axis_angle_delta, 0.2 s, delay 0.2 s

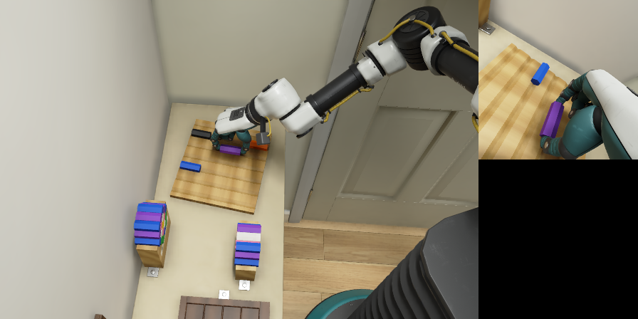R 331 -576 75, 3 4 -100, 87 -49 1, 32, tips 15 13 124, 15 77 125, 6 43 69, -9 40 62, -21 40 55. Camera 533 33 1040, -19 -50 -85, -95 32 2

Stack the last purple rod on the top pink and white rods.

position: 2.7 9.6 2.4; rotation: 0.02 -0.01 1.00 2.6; gripper: 1.7; thumb: 0.0 0.7 -0.1; index: 0.1 -0.8 -0.1; middle: 0.0 0.1 -0.5; ring: 0.0 0.1 -0.4; little: 0.0 0.1 -0.3
